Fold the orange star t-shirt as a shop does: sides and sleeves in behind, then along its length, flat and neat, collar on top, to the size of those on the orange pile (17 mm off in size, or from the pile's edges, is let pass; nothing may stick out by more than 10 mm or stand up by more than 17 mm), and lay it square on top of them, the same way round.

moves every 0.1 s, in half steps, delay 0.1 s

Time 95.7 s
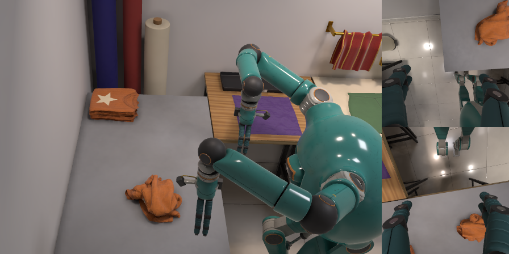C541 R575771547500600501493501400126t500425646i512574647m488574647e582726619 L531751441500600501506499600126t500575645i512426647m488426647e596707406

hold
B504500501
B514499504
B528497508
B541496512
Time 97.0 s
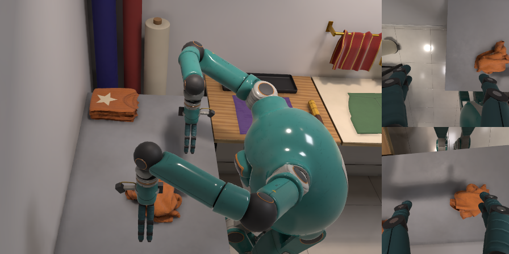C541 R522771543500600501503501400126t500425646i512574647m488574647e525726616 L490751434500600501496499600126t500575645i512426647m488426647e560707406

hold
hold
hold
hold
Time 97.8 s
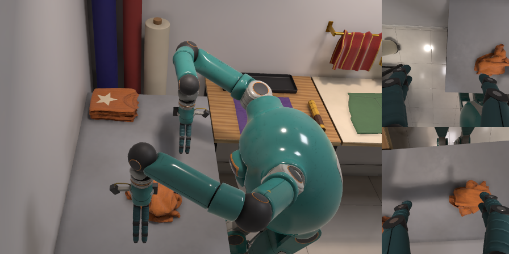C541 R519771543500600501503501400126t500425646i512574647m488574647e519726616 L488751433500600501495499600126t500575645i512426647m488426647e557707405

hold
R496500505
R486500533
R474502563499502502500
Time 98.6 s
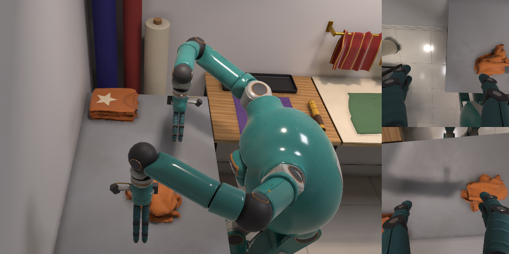C541 R512771561498600500503500400126t500425646i512574647m488574647e527729630 L488751433500600501495499600126t500575645i512426647m488426647e557707405

R469502580501502502500
R469502580501500502500e552498547
R468502578501500502500
R468500576501502502500
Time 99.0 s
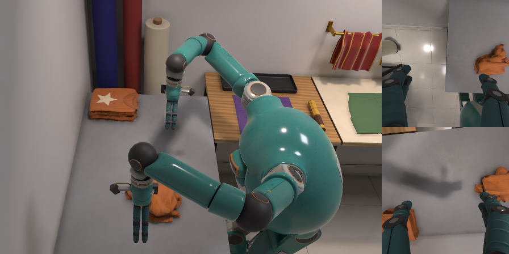C541 R505771578497600500502500400126t500425646i512574647m488574647e538730642 L488751433500600501495499600126t500575645i512426647m488426647e557707405

R470502579501502502500
R468502578
R468502578501500502500
R470502579501502502500
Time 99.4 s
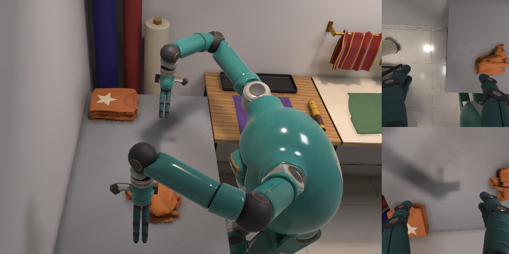C541 R498772595496600500501500400126t500425646i512574647m488574647e548730649 L488751433500600501495499600126t500575645i512426647m488426647e557707405

R470502579501502504500
R468502578
R468502576
R470502579501502502500
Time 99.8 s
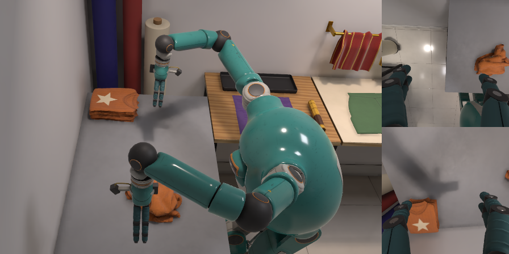C541 R492772612494600500501500400126t500425646i512574647m488574647e555731653 L488751433500600501495499600126t500575645i512426647m488426647e557707405

R470502579
R470502579
R470502579501500502500
R471502573501502502500
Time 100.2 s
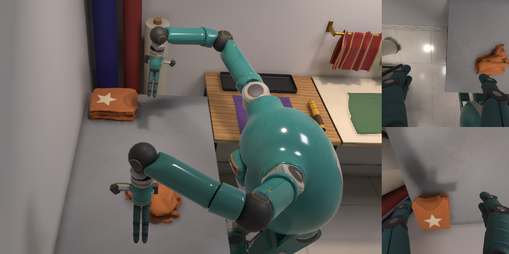C541 R485773630493600500500500400126t500425646i512574647m488574647e557731654 L488751433500600501495499600126t500575645i512426647m488426647e557707405

R483502543501502502500e502494499
R494500513e502492499
hold
hold
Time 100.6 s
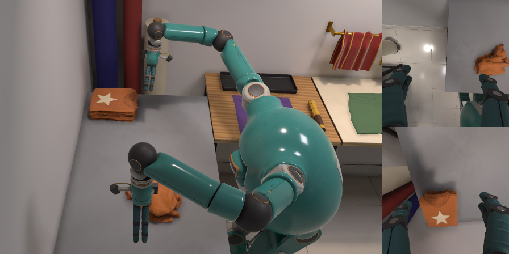C541 R482772638491600500499500400126t500425646i512574647m488574647e558731654 L488751433500600501495499600126t500575645i512426647m488426647e556708405

hold
hold
R503512463t500508500i500492500m500492500 L507514525t500492500i500509500m500509500
R508524427501498498500t500512500i500488500m500488500 L512528550t500488500i500512500m500512500
R509528415t500511500i500489500m500489500 L513532559t500489500i500511500m500511500
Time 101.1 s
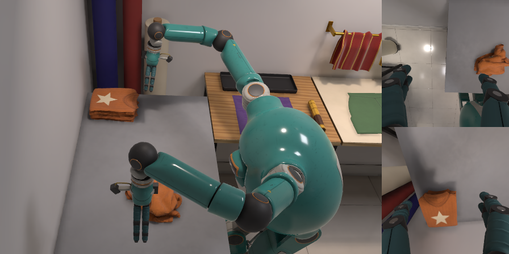C541 R482773634491600500499500400126t500427646i512571647m488571647e557731654 L489752435500600501495499600126t500573646i512429647m488429647e556708405

R509528415499498498500t500508499i500490499m500490499 L513532559t500491500i500511500m500511500
R511528416t500507500i500489500m500489500 L515530559t500493500i500511500m500511500
R511528416499498498500t500506500i500489500m500489500 L515530559t500494500i500511500m500511500e490490514
R509528415499498496500t500506500i500488500m500488500 L513532559t500494500i500511500m500511500
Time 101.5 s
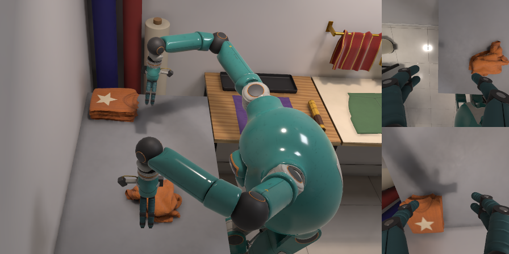C541 R484780616493600501501501400098t500441646i512556647m488556647e552733652 L492759448500600500495500600098t500559646i512444647m488444647e554708407

R509526417t500507500i500489500m500489500 L514532557t500494500i500511500m500511500
R509528415499498498500t500508500i500489500m500489500 L514532557t500493500i500511500m500511500
R511526416497498497500t500508500i500488500m500488500 L514530557t500492500i500511500m500511500
R511526417t500509500i500489500m500489500e457512470 L514532557t500491500i500511500m500511500
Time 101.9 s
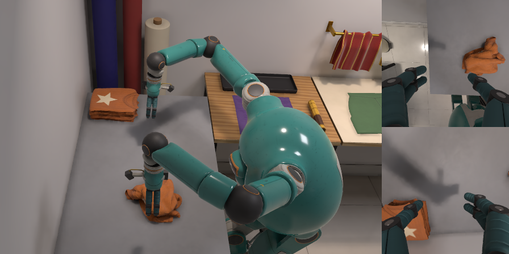C541 R486786597495600501502501400076t500449646i512542647m488542647e543736647 L495766461500600500495500600077t500552646i512457647m488457647e551706410

R509528415499498498500t500509500i500495500m500495500e454510465 L513532559t500491500i500505500m500505500e477492526
R511528416t500509500i500496500m500496500 L514530557t500491500i500505500m500505500e476490530
R511526417499498498500t500511500 L514530557t500490500
R511528416t500507499i500492499m500492499 L516532557t500497499i500505499m500505499
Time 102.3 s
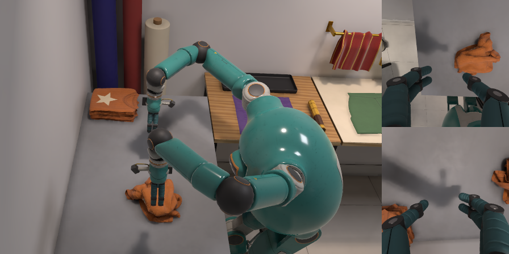C541 R489792579497600500503501400057t500459646i512533647m488533647e533739639 L498773474500600500495500600057t500541646i512466647m488466647e546704416

R509528415499498498500t500502500i500499500m500499500 L513532559t500487497i500512497m500512497
R509528415499498498500t500507499i500496499m500496499 L513532559t500497500i500502500m500502500
R509526421499500498500t500502500i500502500m500502500 L513530554t500489498i500505499m500505499
R506516452499500498500i500502500m500502500 L509518532t500502501i500494501m500494501
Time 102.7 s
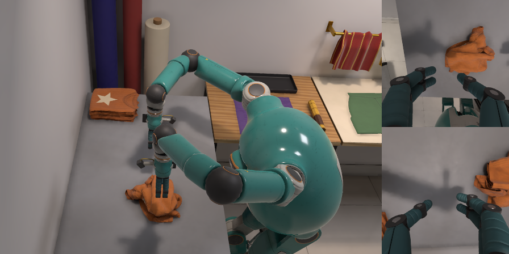C541 R491798560499600500504500400045t500467645i512529646m488529646e522744628 L501780487500600500495500600038t500530645i512475645m488475645e539704424

hold
hold
R500500500 L500500500
R501500498500498500500t500503500i500497500m500497500 Le503492505
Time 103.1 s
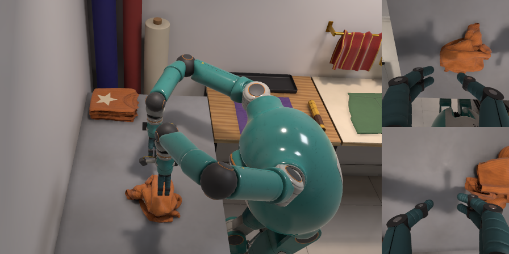C541 R491800554500600500504500400045t500468645i512531646m488531646e519746623 L503783491500600500495500600045t500532645i512470646m488470646e537704427

R504504495499486502500t500505499i500496499m500496499
R506506494497474503500t500502500i500498500m500498500
R507508490497468503500t500506499i500496500m500496500
R505508489497468503500t500499501i500500501m500500501
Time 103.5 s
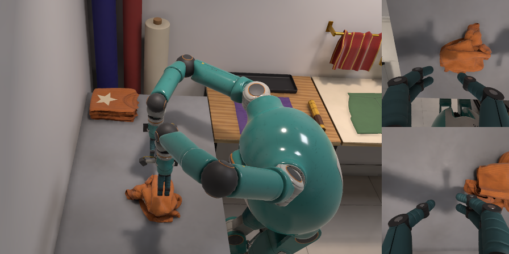C541 R492801553499600499515499401039t500472645i512528646m488528646e519746623 L502783491500600500495500600046t500532646i512469646m488469646e537703427

R507510490497468503500e500500500
R507508490497468503500
R507506490497470503500t500499500
R507508490497470503500
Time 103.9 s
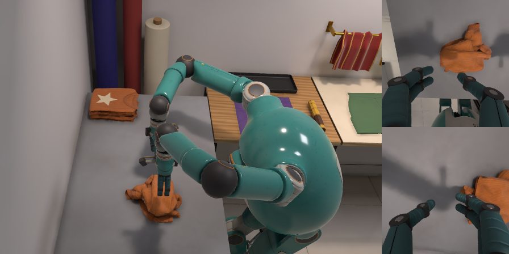C541 R493803551497600496538498408039t500471646i512527647m488527647e519747623 L502783491500600500495500600046t500532646i512469646m488469646e537704427

R507510490497468503500
R505508489497468503500
R505508489497468503500
R507508490497468503500
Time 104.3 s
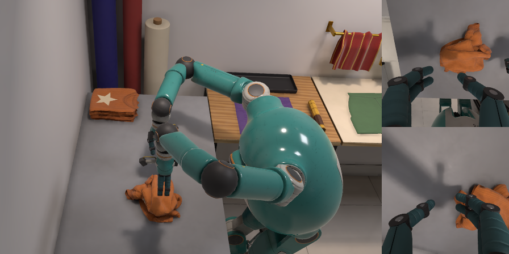C541 R495805548496600493559497419039t500471646i512527647m488527647e519749624 L502783491500600500495500600046t500532646i512469646m488469646e537704427

R507508490497470503500
R507508490497470503500
R507510490497468503500
R505510489497468503500
